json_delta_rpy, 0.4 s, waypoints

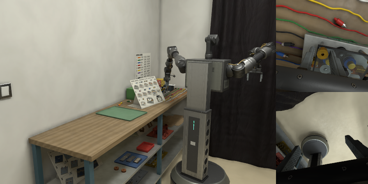R 568 -272 257, 0 0 -100, 0 -100 0, 110. L 428 678 97, -1 0 -100, -96 -27 1, 35. Base. Camera -1937 -857 612, 75 63 -20, 65 -76 0

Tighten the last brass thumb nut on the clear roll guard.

{"right": {"position": {"x": -0.2, "y": -0.4, "z": -0.1}}, "left": {"position": {"x": -0.1, "y": 0.5, "z": 0.6}, "rotation": {"roll": 0.0, "pitch": 0.0, "yaw": 48.4}}, "base": {"forward": 0.1, "left": 0.0, "turn_left": 0.0}}
